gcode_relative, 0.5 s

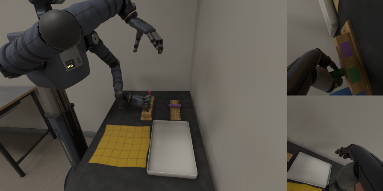R 506 53 524, 0 0 -100, 100 0 0, 96, tips 15 -12 123, 21 106 124, 4 106 125, -13 107 122, -28 104 102. L 407 298 65, 51 73 -45, -83 56 -2, 12, tips 16 -28 124, 15 -63 126, 6 -45 63, -10 -43 57, -22 -42 51. Camera 714 -588 685, -31 81 -50, 95 32 -7

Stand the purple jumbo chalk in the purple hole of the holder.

T2 G91 G1 X-11.5 Y-17.1 Z22.3 A-0.6 B-0.3 C0.5 S21.6
T2 M100 (thumb) -0.2 5.0 0.1
T2 M100 (index) 0.0 -9.1 0.1
T2 M100 (middle) 0.1 1.6 9.6
T2 M100 (ring) 0.1 1.1 4.6
T2 M100 (little) -0.5 1.3 4.2
